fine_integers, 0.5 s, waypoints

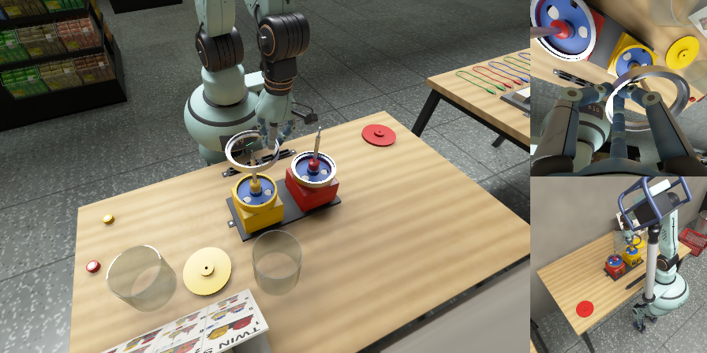R 344 13 277, -1 -9 -100, 0 -100 9, 4, tips 0 -18 145, 5 3 146, -5 3 146. Base. Camera 793 -185 718, -61 24 -76, 39 92 -3
34397,1293,27748,30483,-43,-137,355,0,-1782,14499,501,322,14567,-459,311,14606,0,0,0

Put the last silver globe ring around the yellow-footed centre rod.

35718,2269,16696,30552,-36,-37,2332,0,514,13211,-2250,-1300,12005,2383,-1350,11933,5,2,0
